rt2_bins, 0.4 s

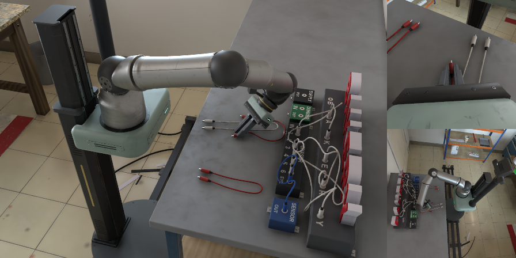R 406 110 836, -57 -42 -71, -59 81 0, 11. Base. Camera 589 -947 1764, -24 72 -65, 96 28 -4

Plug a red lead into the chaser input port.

0 134 133 151 140 112 113 254 128 128 128
